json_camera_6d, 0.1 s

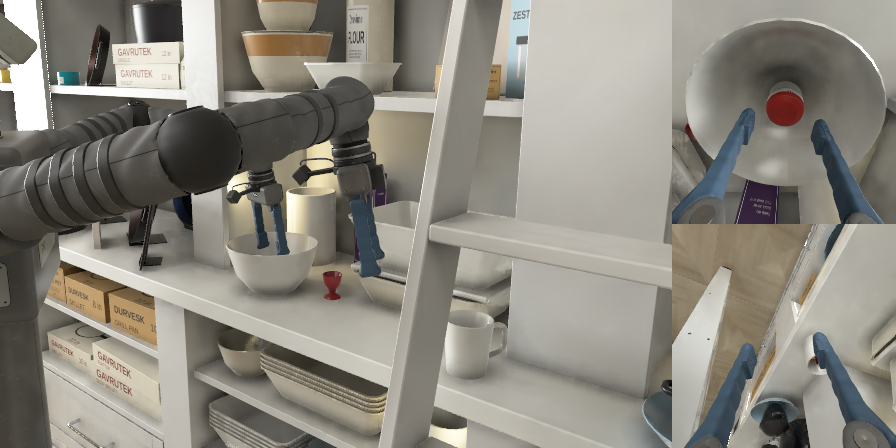R 59 58 1065, 19 96 20, 13 -23 97, 78. L -158 55 1599, 12 94 32, -61 -18 77, 78. Camera 534, 0 -97 -23
{"right": {"position": [0.059, 0.058, 1.065], "rotation": [-0.974, 0.153, 0.170, 0.133, -0.226, 0.965], "gripper": 0.078}, "left": {"position": [-0.158, 0.055, 1.599], "rotation": [-0.782, 0.287, -0.553, -0.611, -0.184, 0.770], "gripper": 0.078}}

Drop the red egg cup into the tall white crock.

{"right": {"position": [0.059, 0.058, 1.065], "rotation": [-0.973, 0.153, 0.170, 0.133, -0.225, 0.965], "gripper": 0.078}, "left": {"position": [-0.135, 0.005, 1.570], "rotation": [-0.830, 0.333, -0.448, -0.525, -0.191, 0.829], "gripper": 0.071}}
